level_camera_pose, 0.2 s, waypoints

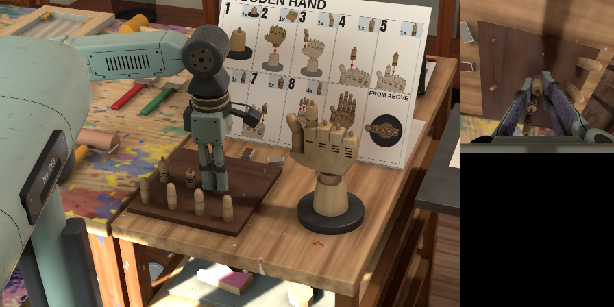R -69 756 1144, 0 100 0, -22 0 -98, 16. Base. Camera 799, -3 53 85, 100 6 0
R483689536500600500478500402016 B500500500

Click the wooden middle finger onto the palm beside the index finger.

R483687536500600500478500402000
